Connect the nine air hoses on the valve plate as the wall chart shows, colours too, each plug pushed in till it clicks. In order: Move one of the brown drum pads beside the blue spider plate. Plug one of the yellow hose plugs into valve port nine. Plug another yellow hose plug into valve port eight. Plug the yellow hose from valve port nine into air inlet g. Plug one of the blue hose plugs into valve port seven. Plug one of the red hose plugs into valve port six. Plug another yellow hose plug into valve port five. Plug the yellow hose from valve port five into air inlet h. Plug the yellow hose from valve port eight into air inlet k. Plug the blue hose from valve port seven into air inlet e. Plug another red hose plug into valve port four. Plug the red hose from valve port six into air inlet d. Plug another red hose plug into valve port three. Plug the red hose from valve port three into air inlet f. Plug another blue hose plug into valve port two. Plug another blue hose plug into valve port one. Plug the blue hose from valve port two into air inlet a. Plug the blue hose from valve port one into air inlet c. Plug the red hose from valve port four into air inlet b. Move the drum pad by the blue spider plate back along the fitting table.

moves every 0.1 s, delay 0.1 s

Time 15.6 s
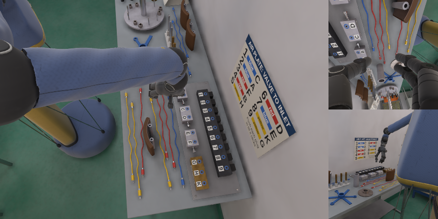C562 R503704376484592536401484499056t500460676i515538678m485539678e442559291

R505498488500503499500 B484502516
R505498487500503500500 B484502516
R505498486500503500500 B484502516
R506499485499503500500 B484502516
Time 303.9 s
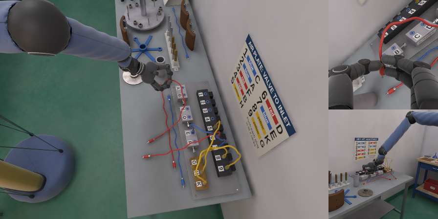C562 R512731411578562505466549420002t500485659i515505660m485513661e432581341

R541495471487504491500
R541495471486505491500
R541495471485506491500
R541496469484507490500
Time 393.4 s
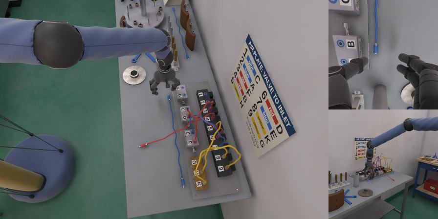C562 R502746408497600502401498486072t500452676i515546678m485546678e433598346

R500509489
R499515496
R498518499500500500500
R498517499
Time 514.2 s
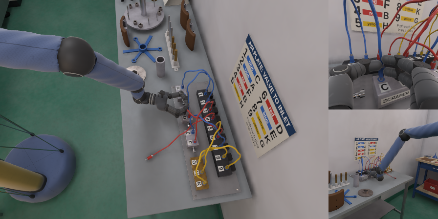C562 R533741381598501480480501402000t500486659i515505661m485511660e432623358

hold
R499500499
hold
Rt500512493i500490494m500491495
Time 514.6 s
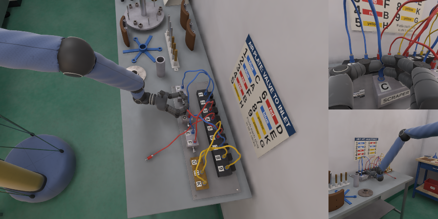C562 R533742381598501480480501402000t500486659i515505661m485511660e431623358

R498502499t500517489i500485491m500487493
R498504499499500501500t500518488i500484490m500485492
R498506499t500519488
R497506499500500502500
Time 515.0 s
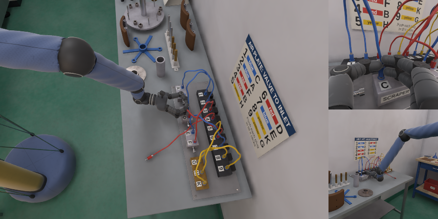C562 R533743381598502480480500402000t500486659i515504660m485511660e431624359

R496508500500500503500i500484490
R497510500500500503500t500519487m500484491
hold
hold
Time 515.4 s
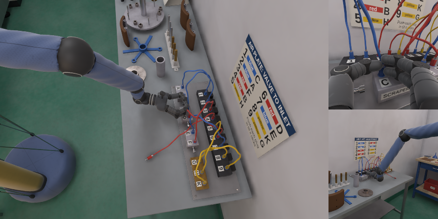C562 R533744381598504480480500402000t500487659i515504661m485511661e431624359

R498501499500500499500
R499498499500500497500
R499497499500500497500
hold
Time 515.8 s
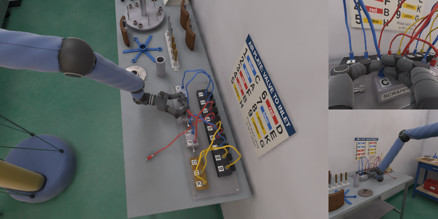C562 R533744381598502480480500402000t500487659i515504661m485511661e431625359

R499498498t500513491i500492493m500490493
R499500498t500501496i500506497m500501497
Rt500493499i500515499m500508499
Rt500491500i500516500m500510500
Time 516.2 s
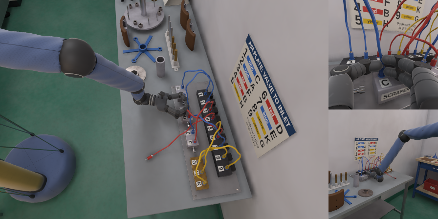C562 R533744381598501480480501402001t500486658i515508659m485512659e431625359

Rt500491501i500513501
R497499500t500493501i500505501m500504501
R492498500t500498500i500501500
R486497501t500501500
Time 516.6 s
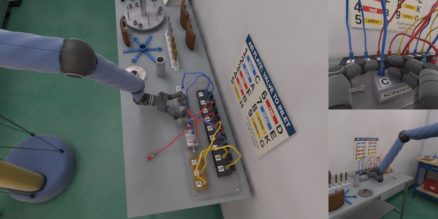C562 R532745381598501480480500402022t500476659i515521660m485521660e431626360

R478495503501500503500
R471492504501501506500
R465486505502501510500
R464483505502500512500
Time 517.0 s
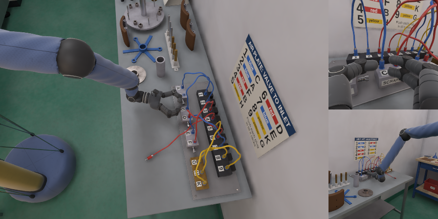C562 R522743383598508480480500402021t500478659i515521660m485521660e432622356

R477486503502500508500
R491495501501501503500
hold
hold
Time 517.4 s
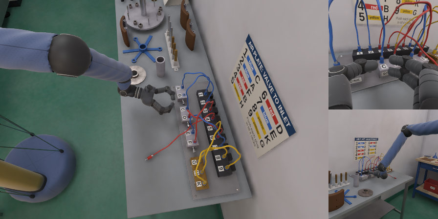C562 R514739385596519480480500402021t500478659i515521660m485521660e433613351

hold
hold
R497496498
R497496497
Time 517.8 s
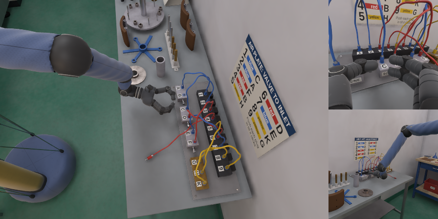C562 R515739385596519480480501402021t500478659i515521660m485521660e433613351

R497497498
hold
hold
hold
R489489492499496506500
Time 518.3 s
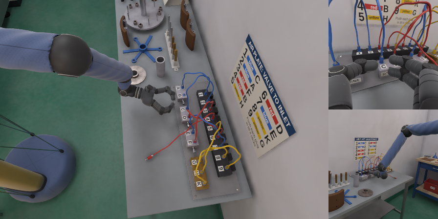C562 R514739385596519480480500402021t500478659i515521660m485521660e433613351

R479480484498492511500
R473476475497492515500
R471478470495493519500
R473483466494494522500
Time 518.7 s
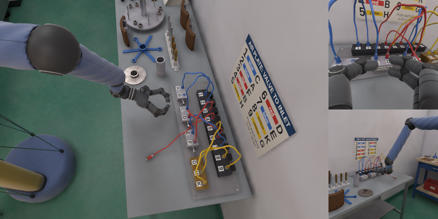C562 R506732377593534487489493401021t500478659i515521660m485521660e434595338

R476488464494496522500
R478491461494498522500
R478493458493498523500
R478495456494497523500
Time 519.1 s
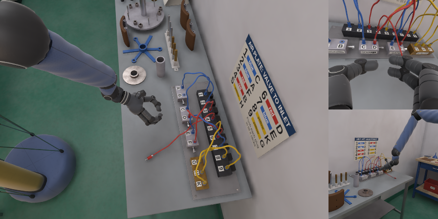C562 R496729361579561487498482402021t500478659i515521660m485521660e429571325

R478497455495495523500
R479500454496493522500e488468488
R479503453498491522500e489473489
R480506454500489521500e491480492
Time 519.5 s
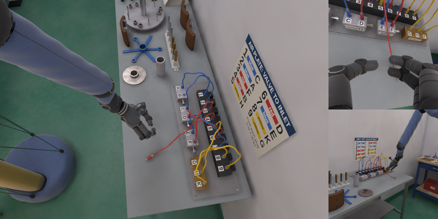C562 R485730339554584489516477404021t500478659i515521660m485521660e422551317

R482507455502488520500e494487495
R483510456503487519500e498496498
R484513457504487519500
R487518463504487518500e509517511
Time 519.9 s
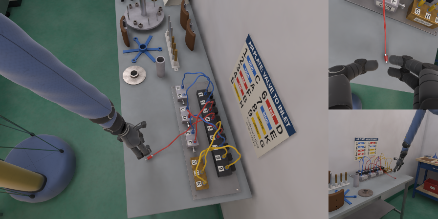C562 R478735323533594498537486408021t500478659i515521660m485521660e420546316

R489524470504487516500
R493528481502490512500
R497528493501495507500
R498519499500498503500
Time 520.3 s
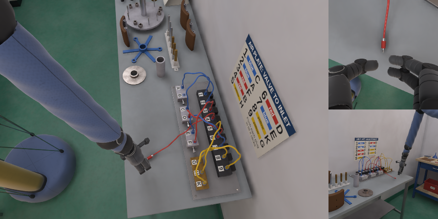C562 R474747312512599506553499415021t500478659i515521660m485521660e424555320

hold
hold
hold
hold
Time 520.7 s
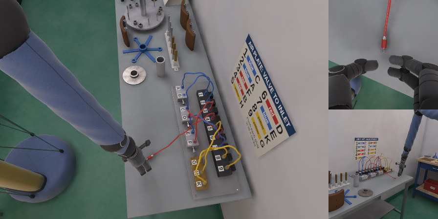C562 R474750312511599507554500416021t500478659i515521660m485521660e426560321

hold
R500500500
R501500501
R501500502
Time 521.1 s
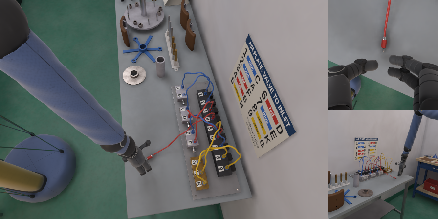C562 R474750312511599507554500416021t500478659i515521660m485521660e426560321

hold
hold
R500499501
R509504506
R519509513
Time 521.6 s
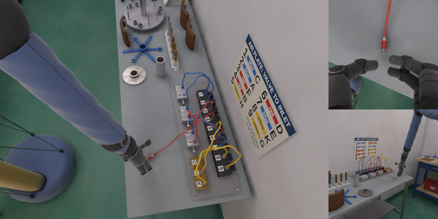C562 R475751313511599507554500416021t500478659i515521660m485521660e427562322

R524512516500501500500
R524512516
R516511511
R509508506
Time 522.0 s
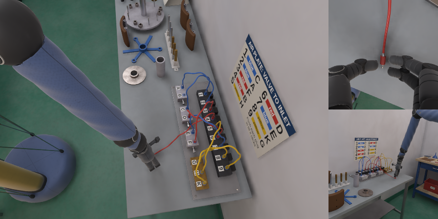C562 R484756319510599507553500415021t500478659i515521660m485521660e429568324

R503508503
R500508502
R500507501
R499505500
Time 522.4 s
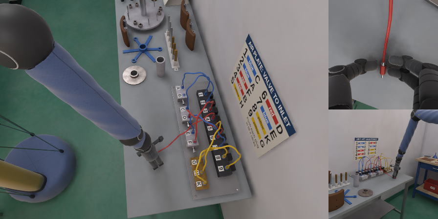C562 R487761321511599507553500415021t500478659i515521660m485521660e430573326

R499503500
hold
hold
hold
hold
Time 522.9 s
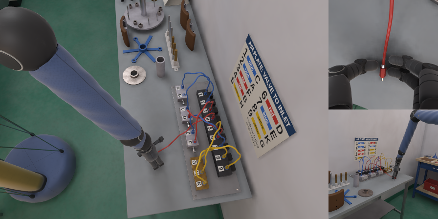C562 R487763321511599507553500415021t500478659i515521660m485521660e430575327

hold
R498498499
hold
R498498500
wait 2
R500498500t500504500i500496500m500496500
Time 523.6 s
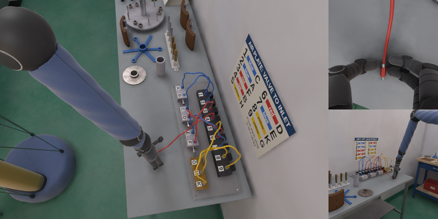C562 R487762321511599507553500415021t500478659i515521660m485521660e430575327

Rt500505500i500495500m500495500
Ri500495500m500495500
Rt500503500i500495500m500495500
Rt500503500i500495500m500495500
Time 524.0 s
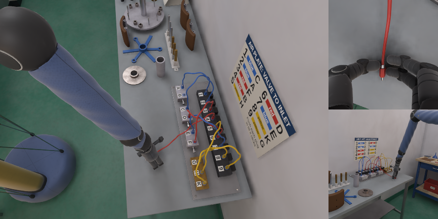C562 R487762321511599507553500415012t500482659i515516660m485516660e430575327

Rt500498500i500495500m500500499
Ri500495500
Ri500495500m500501499
Ri500495500
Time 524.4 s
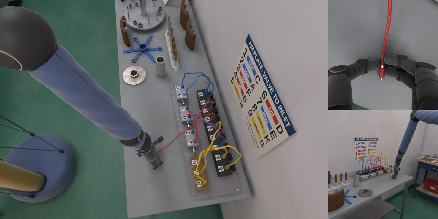C562 R487762321511599507553500415010t500481659i515510660m485515660e430575327

Ri500495500
Ri500495500
Rt500503499i500499499m500499500
R499496499t500507498i500497498m500496499
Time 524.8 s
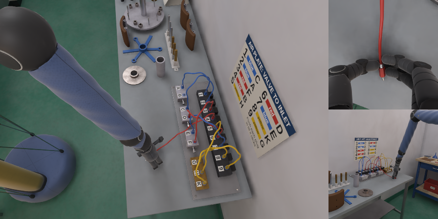C562 R487762321511599507553500415008t500480659i515505660m485516660e430575327

R499492500t500510495i500495496m500493497
R499488500t500510495i500493496m500493497
R499485500e499497496
R499482500t500508496e498494494
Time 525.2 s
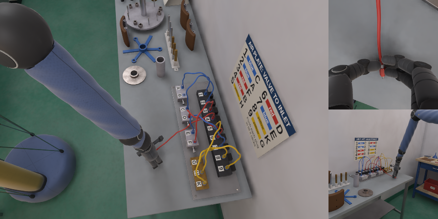C562 R487759320511599506553500415003t500484658i515505659m485514659e430572326

R499481500i500494497
R499487500t500505498i500496499m500496499
Rt500504499i500497499m500497500
Rt500504498m500497499
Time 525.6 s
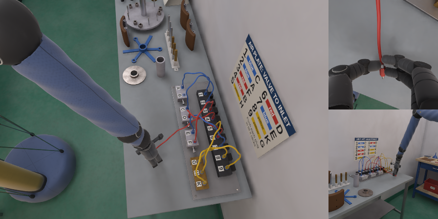C562 R487753320511599507553500415003t500484658i515505660m485514660e428566323

Rt500505498i500496498
Rm500496498
hold
hold
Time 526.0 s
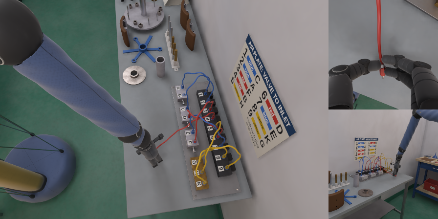C562 R487753321511599507553500415003t500484659i515506660m485514660e428566323

hold
R499483503502501496500
R500467506504501493500
R501459509506501490500t500506497i500495497m500495498
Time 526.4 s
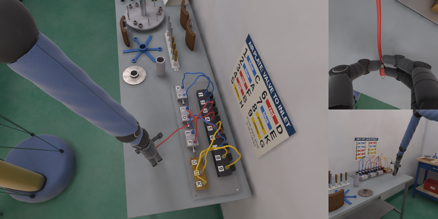C562 R487749322515599508552499415003t500484659i515506660m485514660e427564322

R502460515508501488500i500494497e488475483
R506465526510502486500t500508496i500493496m500494497
R510473535511502484500t500508495i500492496m500493497
R512481542511502483500t500509495
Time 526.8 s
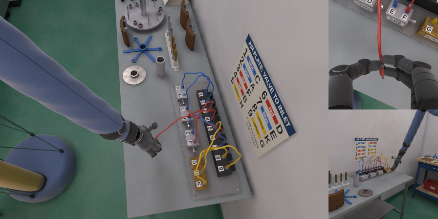C562 R490733331534592519550500413002t500485659i515505660m485513660e421550315

R513486546512502483500i500491495m500492496e502514492
R513490548512502483500t500510494e505522494
R514492549512502483500e509528501
R513494548511502483500e512533507
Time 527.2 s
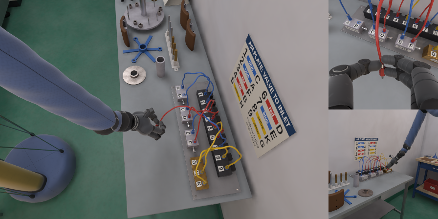C562 R497727351556577532547502412001t500485659i515505660m485513660e421552311

R513496549511503482500t500510495e514539511
R514499549510504483500
R514502549510505483500
R514504549510505483500
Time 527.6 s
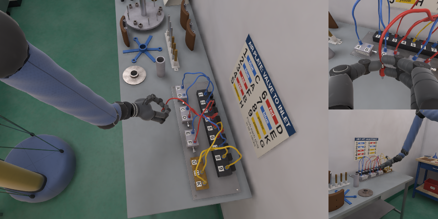C562 R504725372574555538543504410001t500485659i515505660m485513660e425565314

R514506549509505483500
R515509546509505482500
R518513541508505482500m500492496
R520519531507504483500
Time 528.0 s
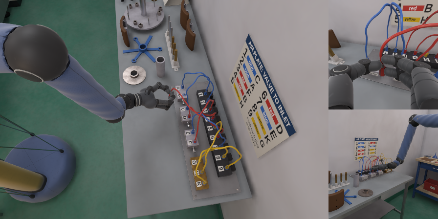C562 R512728392587531538538506408001t500485659i515505660m485513660e432587328

R521523523505502484500
R521521516503501487500
R521515512502501492500
R520509509501501496500t500510494
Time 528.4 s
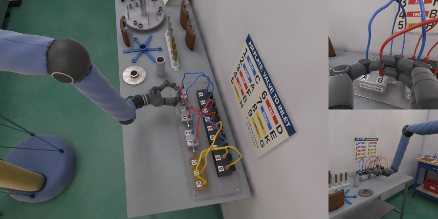C562 R523736401592511537536505407001t500485659i515505660m485512660e433612346

R517505507500500498500
R509502504
hold
hold
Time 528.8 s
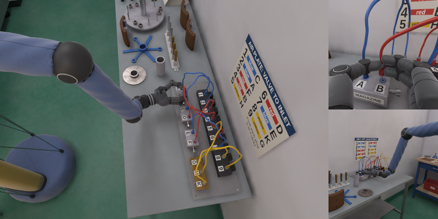C562 R529739404593508537536504407001t500485659i515505660m485512660e432619350

hold
hold
hold
hold
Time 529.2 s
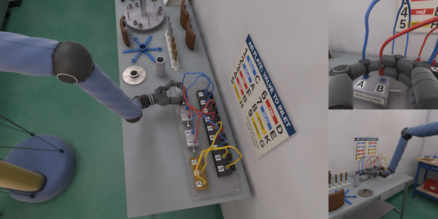C562 R529739404593508536536504407001t500485659i515505660m485512660e432619350

hold
hold
hold
hold
hold
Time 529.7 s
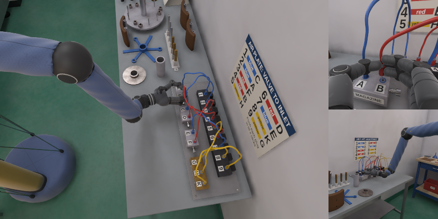C562 R529739404593508536536504407001t500485659i515505660m485512660e432619350

hold
hold
hold
hold
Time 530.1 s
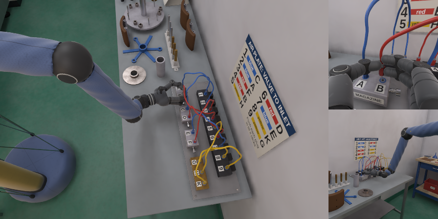C562 R529739404593508536536504407001t500485659i515505660m485512660e432619350

hold
hold
hold
hold
R499499499498500501500
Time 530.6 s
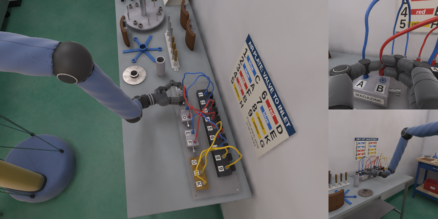C562 R529739404593508536536504407001t500485659i515505660m485512660e432619350

R499500499497500502500
R499500498496500502500
R500501499496499502500
R500501500
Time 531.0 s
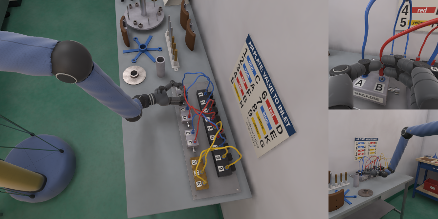C562 R530740404593512536536501407001t500485659i515505660m485512660e433617349

R500500500499500501500
R500500500
R500500500
R499500499
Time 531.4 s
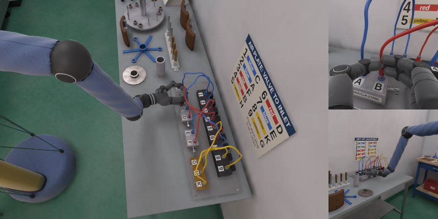C562 R530741404592514536536500407001t500485659i515505660m485512660e433616349

R498500499
R498500499
R498500500
R498501500
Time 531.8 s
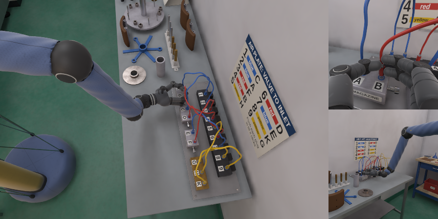C562 R530742404592514536536500407001t500485660i515505660m485512659e432617349

R498502499
hold
hold
hold
